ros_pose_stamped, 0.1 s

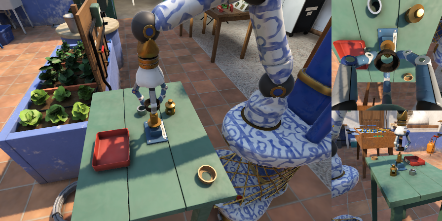R 520 -32 967, 1 0 -100, -85 53 -1, 50, tips 0 -32 146, 28 16 146, -29 17 146. Base. Camera 572 439 1359, -16 -73 -67, -97 23 -2
pose: {position: {x: 0.5199, y: -0.0318, z: 0.9673}, orientation: {x: -0.482, y: 0.876, z: -0.001, w: 0.007}}
gripper: {position: 0.0495}
thumb: {thumb_x: 0.0000, thumb_y: -0.0320, thumb_z: 0.1458}
index: {index_x: 0.0284, index_y: 0.0165, index_z: 0.1458}
middle: {middle_x: -0.0287, middle_y: 0.0171, middle_z: 0.1460}
base: {forward: 0.0000, left: 0.0000, turn_left: 0.000}

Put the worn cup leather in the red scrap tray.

pose: {position: {x: 0.5417, y: -0.0244, z: 0.9791}, orientation: {x: -0.455, y: 0.890, z: 0.003, w: 0.003}}
gripper: {position: 0.0349}
thumb: {thumb_x: 0.0000, thumb_y: -0.0171, thumb_z: 0.1403}
index: {index_x: 0.0089, index_y: 0.0053, index_z: 0.1381}
middle: {middle_x: -0.0091, middle_y: 0.0055, middle_z: 0.1383}
base: {forward: 0.0002, left: -0.0002, turn_left: 0.000}
